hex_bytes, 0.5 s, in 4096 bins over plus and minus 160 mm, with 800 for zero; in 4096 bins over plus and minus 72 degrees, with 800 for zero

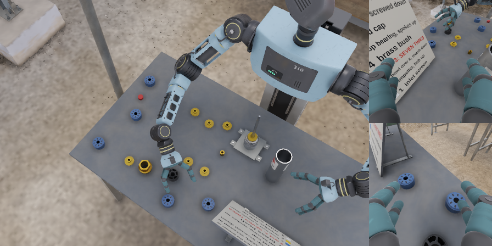R -60 1380 429, 33 50 -80, -92 0 -38, 98, tips 19 -57 131, 19 57 131, -19 57 131, -19 -57 131. L 368 1255 350, -87 50 2, 2 0 100, 112, tips 19 66 131, 19 -66 131, -19 -66 131, -19 66 131. Base. Camera 1477, -3 89 45, 100 3 0

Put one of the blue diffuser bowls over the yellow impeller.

7A3AA199B6AB7F88C520A800800800800800800800800800800800800800800800800800800000800800800800800800800800800800800800800800800
